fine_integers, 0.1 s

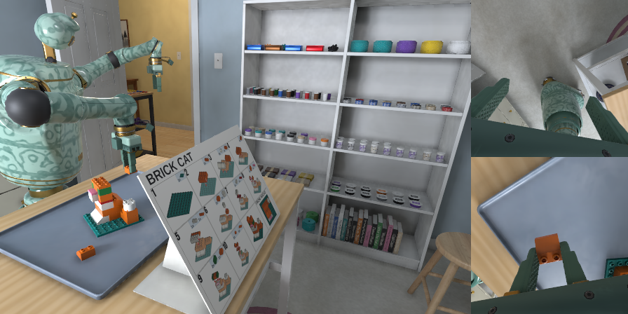R 402 -291 77, 1 0 -100, 61 -79 0, 30. L 479 352 274, -1 0 -100, 23 -97 -1, 110. Base. Camera 568 -1284 462, 20 92 -34, 98 -20 2
40215,-29106,7696,-29719,-10186,-94,3047,47869,35200,27436,-31160,-3587,156,11000,0,0,0

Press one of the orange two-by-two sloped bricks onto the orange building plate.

39770,-30908,8649,-30581,-7579,-65,0,47854,35200,27444,-31153,-3586,155,11000,-2,0,-2
